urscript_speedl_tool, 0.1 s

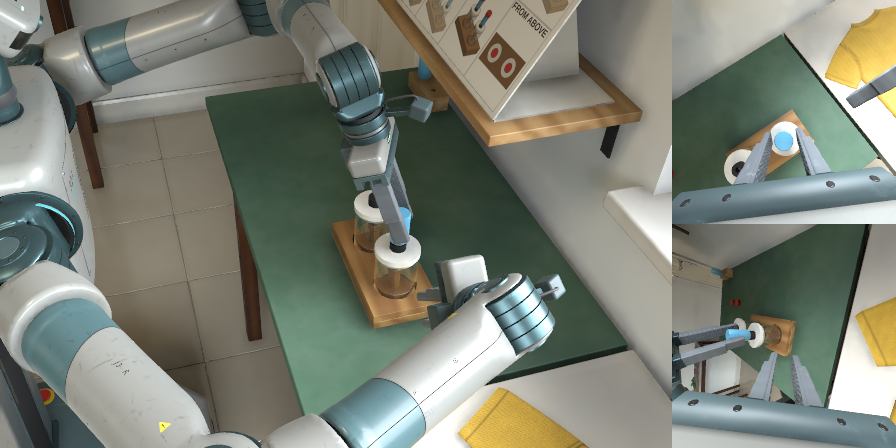R 140 777 713, -19 71 68, 20 71 -68, 26. L 109 759 870, 33 94 -6, -16 0 -99, 44. Base. Camera 1720, 1 66 75, 100 -1 0

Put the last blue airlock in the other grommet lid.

speedl(in_tool([0.000, 0.000, 0.000, 0.00, 0.00, 0.00]), a=5) # right
rq_move(204) # right
speedl(in_tool([-0.003, -0.003, -0.075, 0.00, 0.00, 0.00]), a=5) # left
rq_move(168) # left
set_base([0.000, 0.000, 0.00])
